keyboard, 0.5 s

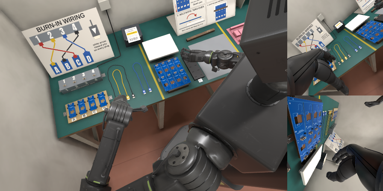R 161 800 604, -37 42 83, -93 -14 -35, 33, tips 13 17 105, 18 62 106, 3 63 105, -10 62 102, -23 64 92. L -130 696 256, 8 100 -6, 36 -8 -93, 79, tips 13 6 104, 18 -85 106, 3 -85 105, -10 -86 102, -23 -82 89. Base. Camera 1738, -8 91 41, 100 9 0

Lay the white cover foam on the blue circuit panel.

R> d2 f4 w40 i41 q33 l15 x2 thumb 0 1 0 index 0 -2 0 middle 0 -3 0 L> d99 f64 w85 i6 e18 j3 x1
